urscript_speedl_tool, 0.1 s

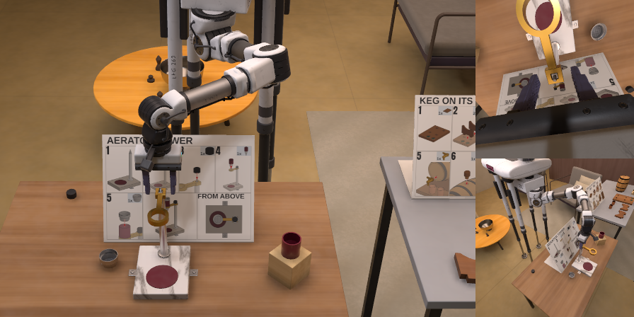R -174 1066 1338, 0 100 -1, -100 0 -2, 52. Base. Camera 1314, 1 59 81, 100 -2 0

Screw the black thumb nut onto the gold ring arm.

speedl(in_tool([0.060, 0.144, -0.092, 0.00, 0.00, -0.20]), a=5)
rq_move(134)
set_base([0.000, 0.000, 0.00])
